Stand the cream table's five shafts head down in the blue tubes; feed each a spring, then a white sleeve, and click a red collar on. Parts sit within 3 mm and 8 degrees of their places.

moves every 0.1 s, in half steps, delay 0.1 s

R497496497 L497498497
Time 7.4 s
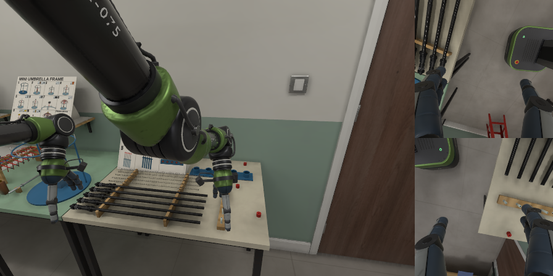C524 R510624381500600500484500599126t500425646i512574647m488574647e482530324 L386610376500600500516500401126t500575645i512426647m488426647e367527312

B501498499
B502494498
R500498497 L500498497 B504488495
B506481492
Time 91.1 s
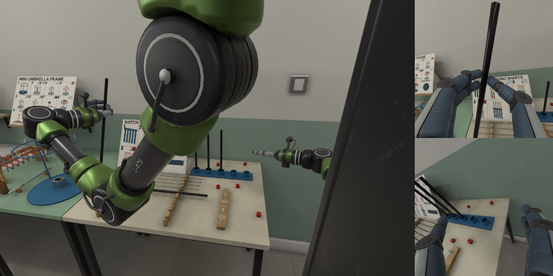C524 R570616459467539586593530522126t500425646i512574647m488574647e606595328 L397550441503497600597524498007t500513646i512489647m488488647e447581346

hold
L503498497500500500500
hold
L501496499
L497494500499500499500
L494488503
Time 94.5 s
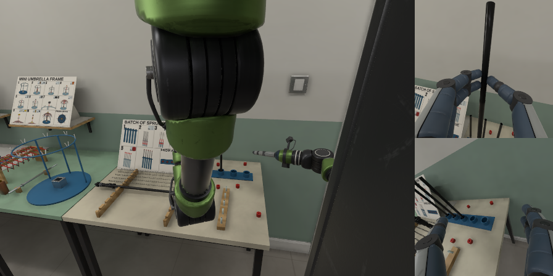C524 R570616459467539586593530522126t500425646i512574647m488574647e606595328 L497531468497500600600501503007t500513646i512488647m488489647e492594354

L621514550501502499500
L611514551
L598514549500504500500
L584514546
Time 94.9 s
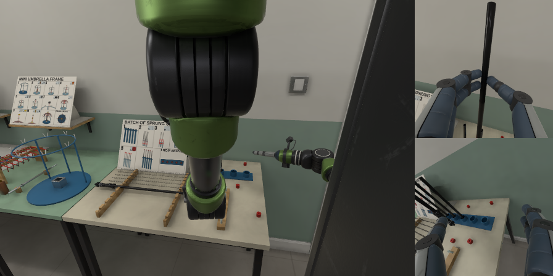C524 R570616459467539586593530522126t500425646i512574647m488574647e606595328 L516534476498500600600500502007t500513646i512488647m488489647e500593358

L570512541
L556508535
L542508526
L529504519
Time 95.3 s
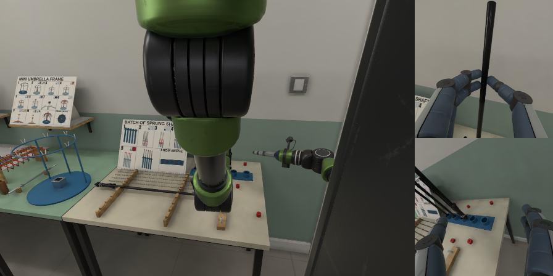C524 R570616459467539586593530522126t500425646i512574647m488574647e606595328 L528536483499500600600500501007t500513646i512488647m488489647e504591361

L520504512
hold
hold
L501498499
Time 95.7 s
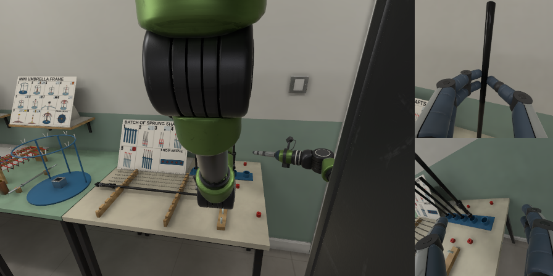C524 R570616459467539586593530522126t500425646i512574647m488574647e606595328 L531537486499500600600501501007t500513646i512488647m488489647e505590362

hold
hold
hold
hold
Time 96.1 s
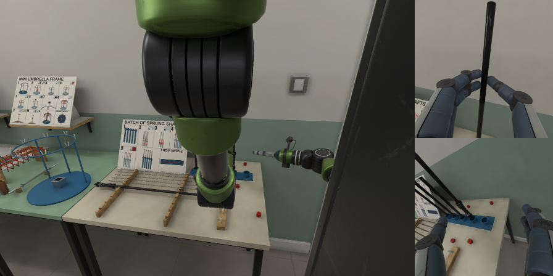C524 R570616459467539586593530522126t500425646i512574647m488574647e606595328 L531537486499500600600501501007t500513646i512488647m488489647e505590362

hold
hold
hold
L501500499
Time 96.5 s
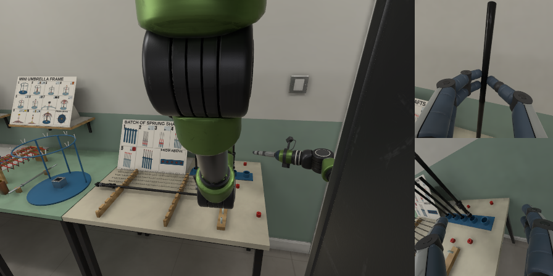C524 R570616459467539586593530522126t500425646i512574647m488574647e606595328 L531537486499500600600501501007t500513646i512488647m488489647e505590362

L501502501
L501504501
L500504500
L501506499
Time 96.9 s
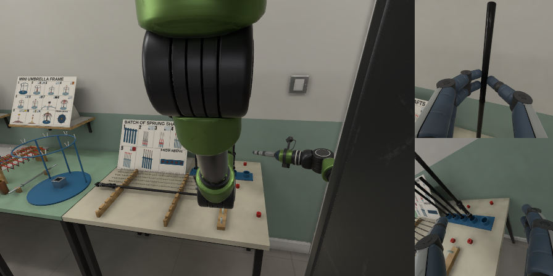C524 R570616459467539586593530522126t500425646i512574647m488574647e606595328 L531538486499500600600501501007t500513646i512488647m488489647e505590362

L501510496
L501512496
L501512496
L500512497
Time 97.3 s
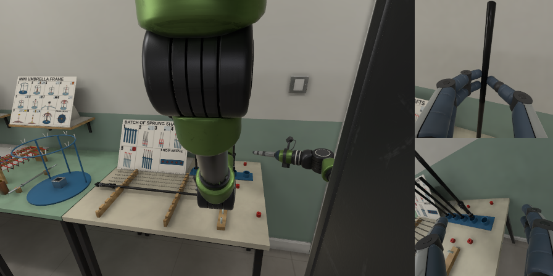C524 R570616459467539586593530522126t500425646i512574647m488574647e606595328 L531540486499500600600501501007t500513646i512488647m488489647e505591361

L500512497
L500512497
L500510497
L501508499
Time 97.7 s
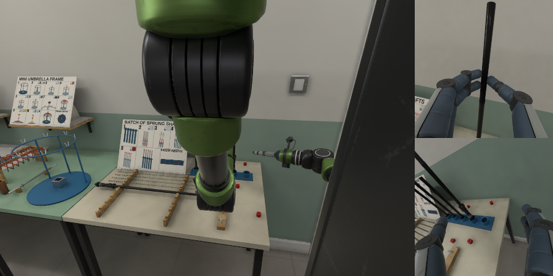C524 R570616459467539586593530522126t500425646i512574647m488574647e606595328 L531542486499500600600501501007t500513646i512488647m488489647e504591360

L501506499
hold
hold
hold
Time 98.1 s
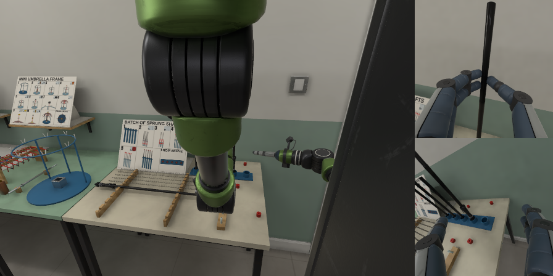C524 R570616459467539586593530522126t500425646i512574647m488574647e606595328 L531543486499500600600501501007t500513646i512488647m488489647e504591360

L500512497
L501530499
L503556494
L506576492
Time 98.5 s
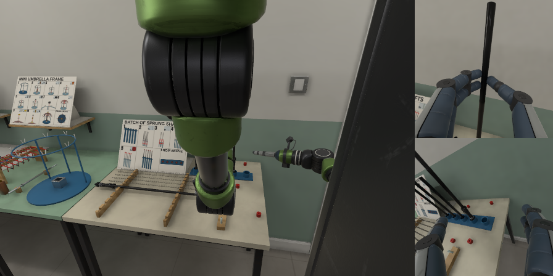C524 R570616459467539586593530522126t500425646i512574647m488574647e606595328 L531548486499501600600501501007t500513646i512488647m488489647e504593357

L506586489
L504588490
L503584492
L503586494
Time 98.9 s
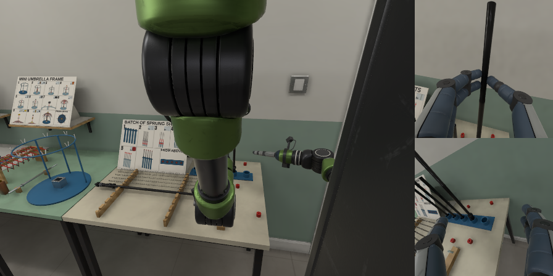C524 R570616459467539586593530522126t500425646i512574647m488574647e606595328 L532562485499500600600501501007t500513646i512488647m488489647e504596351

L501600496499500499500
L500614497
L500628497
L500634497
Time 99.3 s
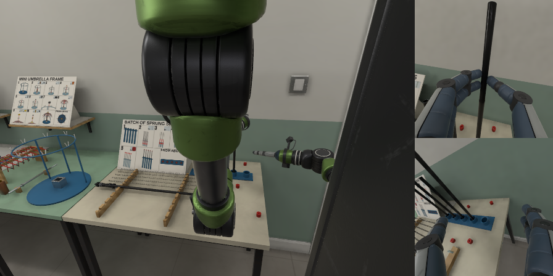C524 R570616459467539586593530522126t500425646i512574647m488574647e606595328 L532580485499501600600500501007t500513646i512488647m488489647e503598345

L499638496
L499638496
L499636496
L500630497
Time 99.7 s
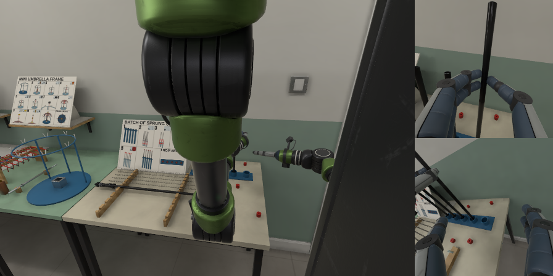C524 R570616459467539586593530522126t500425646i512574647m488574647e606595328 L532603485499501600600500501007t500513646i512489647m488489647e503598343

L500616497
L500598497
L500570497
L500546497
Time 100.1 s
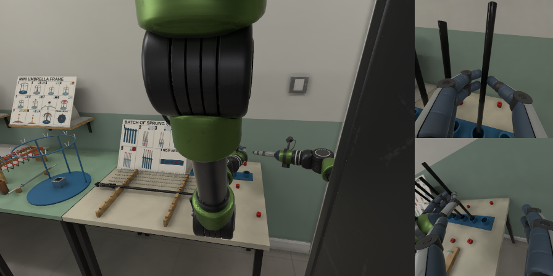C524 R570616459467539586593530522126t500425646i512574647m488574647e606595328 L532620485499501600600500501007t500513646i512489647m488489647e503597346

L500522497
hold
hold
hold
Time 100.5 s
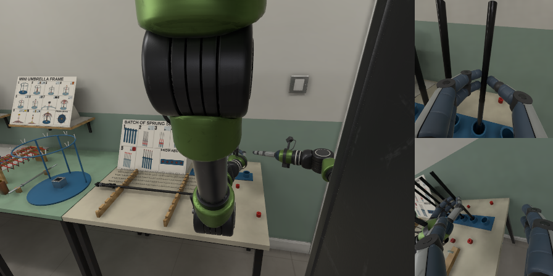C524 R570616458467539586593530522126t500425646i512574647m488574647e606595328 L532623485499501600600500501007t500513646i512489647m488489647e503597347

hold
R516500496 L500500492t500498499i500502499m500502499
R535500493 L500500486t500499500i500501500m500501500
R564500488 L500500469t500502500i500498500m500498500
R584498486 L499500453500500503500t500503500i500497500m500497500
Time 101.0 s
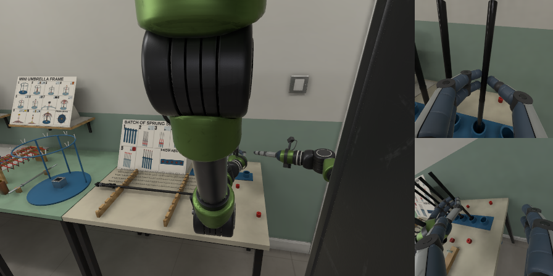C524 R573616458467539586593530522126t500425646i512574647m488574647e607596327 L532623484499501600600500501009t500514647i512488647m488488647e503598345

R582498484 L484506440504504513500t500504500i500496500m500496500
R567496485 L467510434507508527500t500506500i500494500m500495500
R541498491 L444518434511514543500t500504499i500496500
L432526435511518554500t500502499
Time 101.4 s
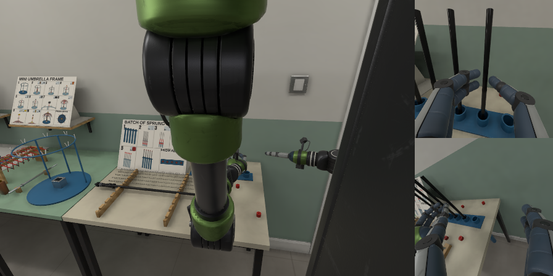C524 R585616456467539586593530522126t500425646i512574647m488574647e610596326 L529625475502499600600509498018t500519647i512484647m488484647e500600335

L423530438509520561500t500500499
L420534438506520564500
L417534438501520564500
L415532441496518565500
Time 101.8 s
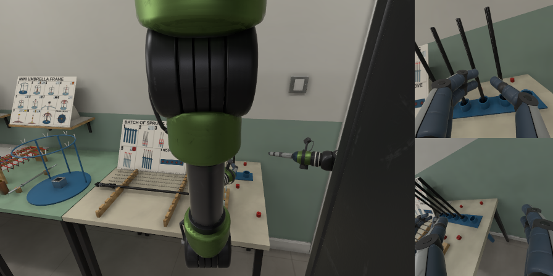C524 R587616456467539586593530522126t500425646i512574647m488574647e611596326 L517630465514497599590542489020t500520646i512482647m488482647e498602327

L412532444493518565500
L409530446491516565500
L407528448485516565500
L406526449481514563500
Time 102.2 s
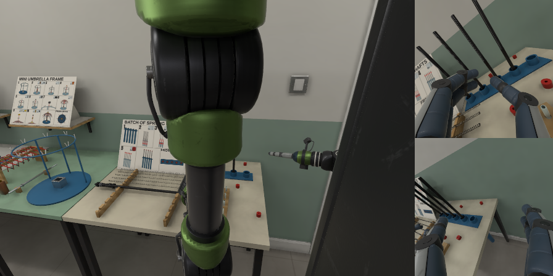C524 R587616456467539586593530522126t500425646i512574647m488574647e611596326 L503635455524507597567571478020t500520646i512482647m488482647e497602322

L403526446478512563500
L403526446474512562500
L402522445469510560500
L405522445465510559500
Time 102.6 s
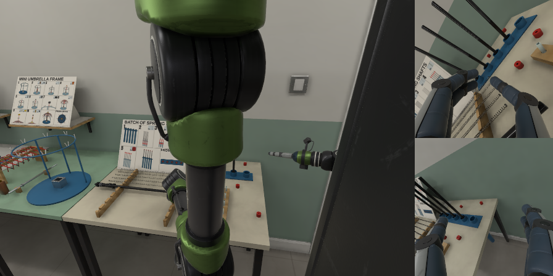C524 R587616456467539586593530522126t500425646i512574647m488574647e611596326 L487641446526528592536586464020t500520646i512482647m488482647e497602321

L410522445462510556500
L421524451460510553500
L440528461457512550500
L462534475457514545500
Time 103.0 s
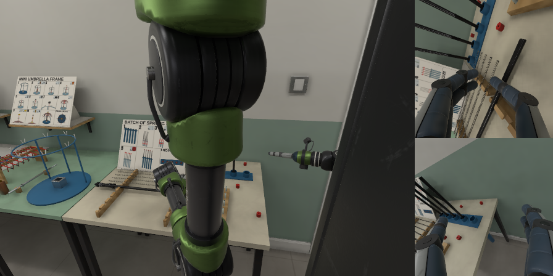C524 R587616456467539586593530522126t500425646i512574647m488574647e611596326 L473646438519554582506583444020t500520646i512482647m488482647e496602323

L483538497467512532500
L497536514479508518500
L503530520489504508500
L504522518
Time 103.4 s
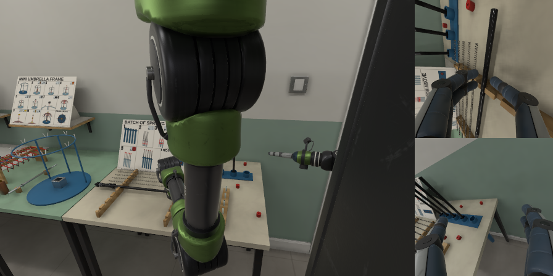C524 R587616456467539586593530522126t500425646i512574647m488574647e611596326 L469652437513570570489572431020t500520646i512482647m488482647e494601329

L503512511
hold
hold
hold
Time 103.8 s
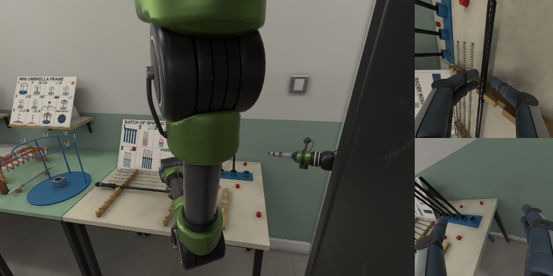C524 R587616456467539586593530522126t500425646i512574647m488574647e611596326 L469655439512571569488570430020t500520646i512482647m488482647e493601331

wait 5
Lt500496501i500505500m500504500
hold
Lt500496500i500505499m500504499
Lt500494499i500506498m500505499
Lt500493499i500506499m500505499
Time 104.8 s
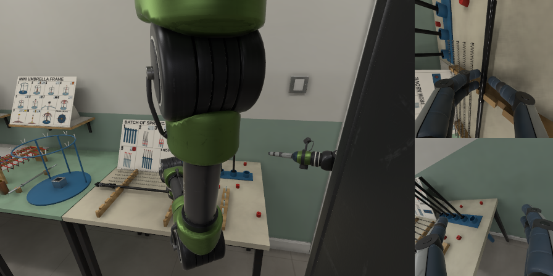C524 R587616456467539586593530522126t500425646i512574647m488574647e611596326 L469655439512571569488570430011t500515646i512487646m488486646e493601331

Lt500494499i500505499
Lt500493498i500505498m500505499
Lt500492497i500505498
Lt500491496
hold
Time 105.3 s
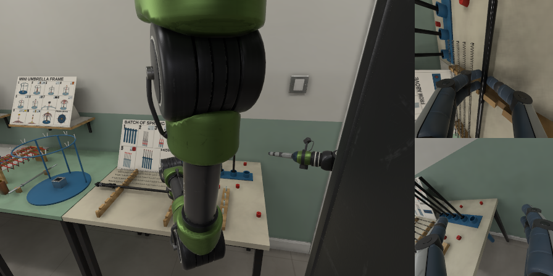C524 R587616456467539586593530522126t500425646i512574647m488574647e611596326 L469655439512571569488570430007t500512646i512488646m488488647e493601331

Lt500491496
L501498499
hold
hold
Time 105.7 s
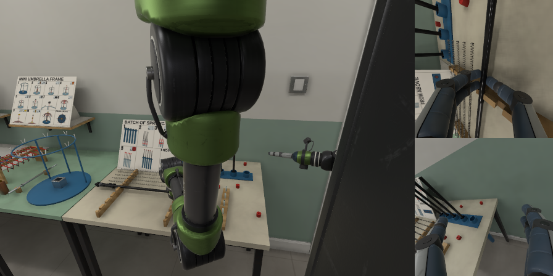C524 R587616456467539586593530522126t500425646i512574647m488574647e611596326 L469655439512571569488570430007t500511645i512488647m488487647e493601331

L501490499506500497500
L503480497513500493500
L501462496521498485500
L502446493529498478500
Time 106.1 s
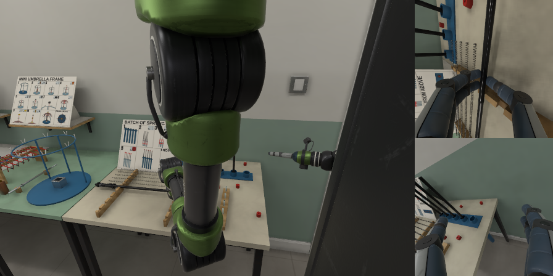C524 R587616456467539586593530522126t500425646i512574647m488574647e611596326 L470652439515567573491574434007t500511645i512487647m488487647e494601329

L500434494534496472500
L497428494537496469500
L494422497537494469500
L492416497537492469500
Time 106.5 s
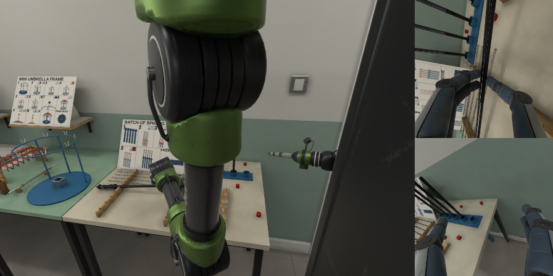C524 R587616456467539586593530522126t500425646i512574647m488574647e611596326 L470641438522548585506586449007t500511645i512487647m488487647e495602323

L489410497536492468500
L484404498534490467500
L479400498534490467500
L475396500533488465500
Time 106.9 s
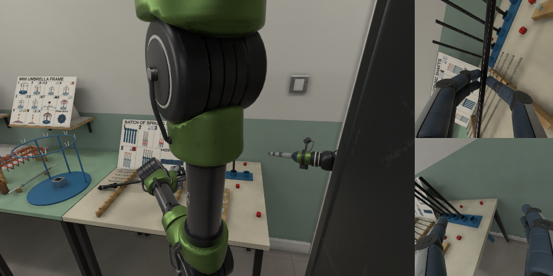C524 R587616456467539586593530522126t500425646i512574647m488574647e611596326 L467625439524527593525591468007t500511645i512487647m488487647e496602320

L469394502530486465500
L465390504529486464500
L457388505526484464500
L452388505525484462500
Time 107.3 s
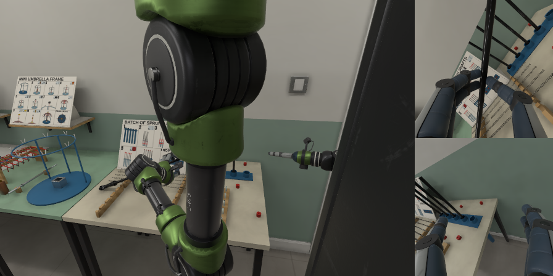C524 R587616456467539586593530522126t500425646i512574647m488574647e611596326 L461607440519507598545588485007t500511645i512487647m488487647e495602321

L446388505520486464500
L442390506517486463500
L435392508513488465500
L431396509509490466500
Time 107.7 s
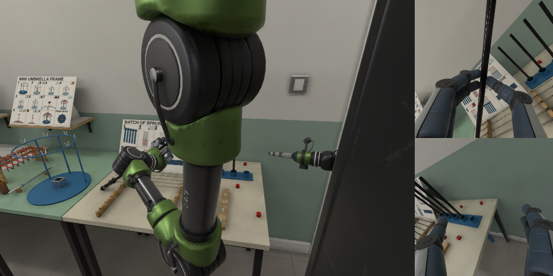C524 R587616456467539586593530522126t500425646i512574647m488574647e611596326 L452589441511494599563577498007t500511645i512487647m488487647e490602325

L423398510505492465500
L419402512500496466500
L414406512498498466500
L409410513496500467500
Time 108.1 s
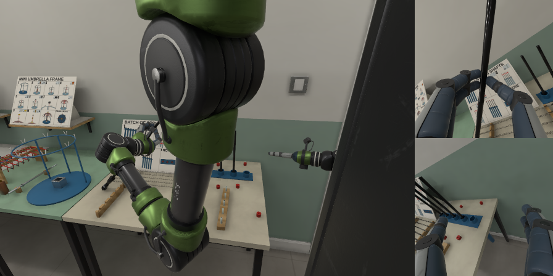C524 R587616456467539586593530522126t500425646i512574647m488574647e611596326 L438573444506491599577563501007t500511645i512487647m488487647e480599333

L405416514496500467500
L401422513496500467500
L397428514495500466500
L394432514495500466500
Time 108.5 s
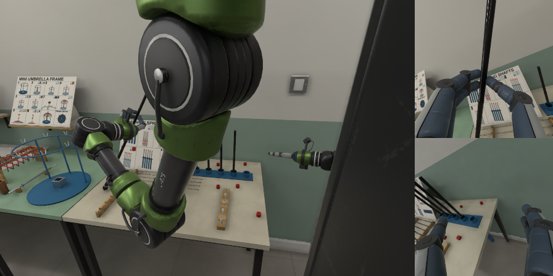C524 R587616456467539586593530522126t500425646i512574647m488574647e611596326 L422560446505493600588548499007t500511645i512487647m488487647e465592342

L391438514495500466500
L392444515496498467500
L404454513495498472500
L425466509496498479500
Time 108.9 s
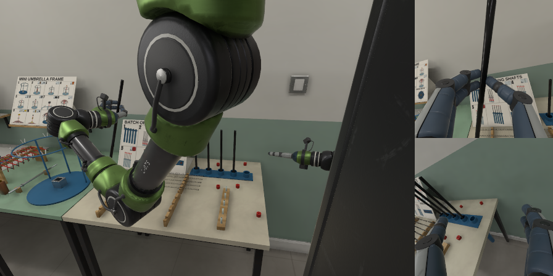C524 R587616456467539586593530522126t500425646i512574647m488574647e611596326 L404552450504495600595530498007t500511645i512487647m488487647e451582349

L453478504497500486500
hold
hold
hold
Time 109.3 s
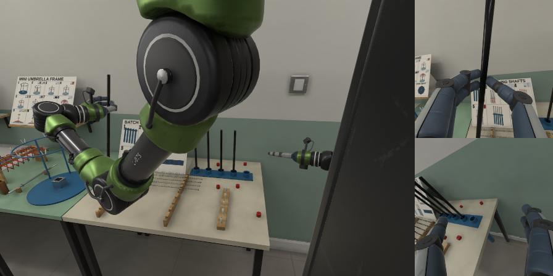C524 R587616456467539586593530522126t500425646i512574647m488574647e611596326 L398549450504497600597524497007t500511645i512487647m488487647e446578350

hold
L500494497
L500488497
L497480497500498497500
L493472498500498494500
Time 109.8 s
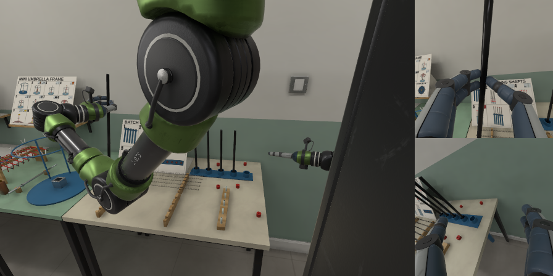C524 R587616456467539586593530522126t500425646i512574647m488574647e611596326 L398548450503497600597524498007t500511645i512487647m488487647e446578351

L492462500499498493500
L491454503500498492500
L496446504499496490500
L503440506500496489500
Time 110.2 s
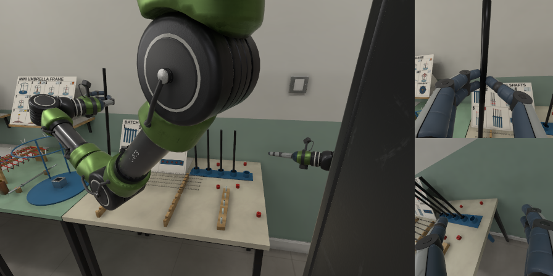C524 R587616456467539586593530522126t500425646i512574647m488574647e611596326 L396542451502497600598519499007t500511645i512487647m488487647e443575352

L518438507499496487500
L537438509499496487500
L559446509500496489500
L581454508500496489500
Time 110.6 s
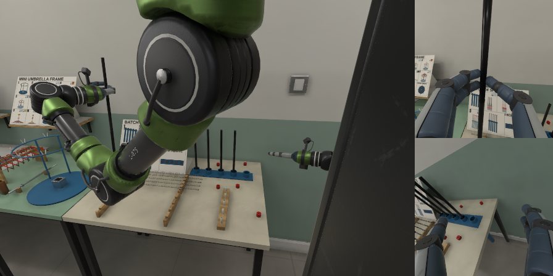C524 R587616456467539586593530522126t500425646i512574647m488574647e611596326 L400532453499498600599512501007t500511645i512487647m488487647e444575354

L603466509500498492500
L623476509500500494500
L640486509500500494500
L651492509
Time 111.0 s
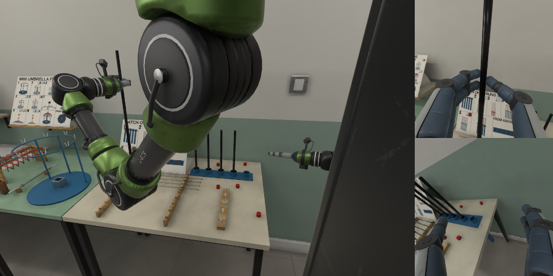C524 R587616456467539586593530522126t500425646i512574647m488574647e611596326 L419528455498499600600508502007t500511645i512487647m488487647e453581355

L661498508501500496500
L667500508500500497500
L670502508
L670500508500502497500
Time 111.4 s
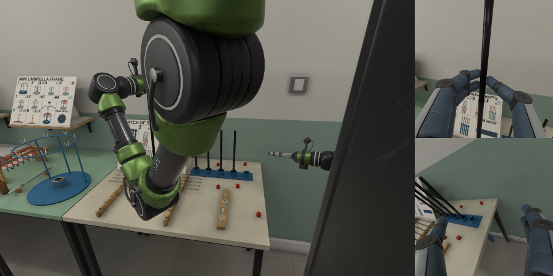C524 R587616456467539586593530522126t500425646i512574647m488574647e611596326 L445528457497499600600506503007t500511645i512487647m488487647e468589353

L668502509
L668502509501502496500
L668502509
L668502509500500497500
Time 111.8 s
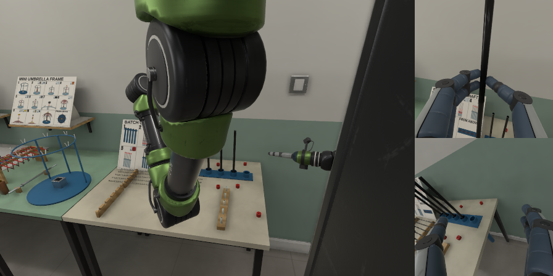C524 R587616456467539586593530522126t500425646i512574647m488574647e611596326 L473529459497499600600504503007t500511645i512487647m488487647e481594352

L665504512
L662504515500502497500
L658506519
L654508523500502497500
